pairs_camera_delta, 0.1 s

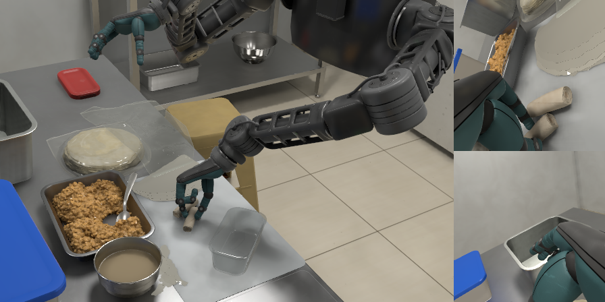R -254 -220 1426, -25 93 -28, -97 -21 15, 96, tips 15 -12 123, 21 106 124, 4 106 125, -13 107 122. L -81 143 1422, -12 98 14, 98 13 -12, 5, tips 15 -32 124, 16 -61 125, 6 -44 70, -10 -41 61. Camera 918, 5 -84 -54

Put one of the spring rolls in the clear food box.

R: position x=+0 y=+0 z=+0 | L: position x=+2 y=-24 z=-15 rotation rx=+0.1 ry=-2.5 rz=+0.0 grip=-5 thumb thumb_x=+0 thumb_y=-3 thumb_z=-1 index index_x=+0 index_y=+2 index_z=-1 middle middle_x=+0 middle_y=+0 middle_z=+1 ring ring_x=+0 ring_y=+0 ring_z=+1
